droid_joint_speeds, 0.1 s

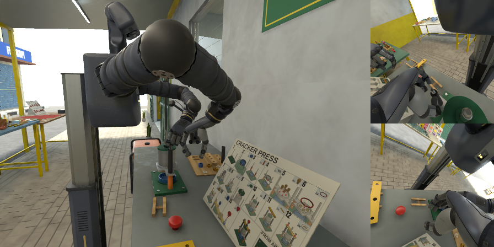R joints 109 69 -123 120 -54 79 77, 319 -265 251, 0 0 -100, -80 61 0, 32, tips 15 23 125, 24 70 125, 7 70 126, -10 40 66, -21 39 59. L joints 81 19 -100 112 113 -55 -30, 259 -51 216, -31 14 -94, 45 89 -2, 22, tips 17 -21 106, 17 -72 108, 6 -43 74, -10 -41 64, -22 -39 58. Torso joints 849. Base. Camera 162 -871 466, 20 97 -17, 98 -20 1

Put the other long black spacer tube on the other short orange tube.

[-0.01, -0.02, 0.00, -0.01, 0.00, -0.02, 0.01, 0.67, 0.000, 0.000, 0.000, 0.000, 0.000, 0.000, 0.000, 0.000, 0.000, 0.000, 0.000, 0.000, 0.000, 0.000, 0.000, 0.18, 0.42, 0.03, 0.01, 0.25, -0.01, -0.12, 0.77, 0.000, 0.000, 0.000, 0.000, 0.000, 0.000, 0.000, 0.000, 0.000, 0.000, 0.000, 0.000, 0.007, 0.001, 0.015, 0.005, 0.000, 0.000, 0.00]
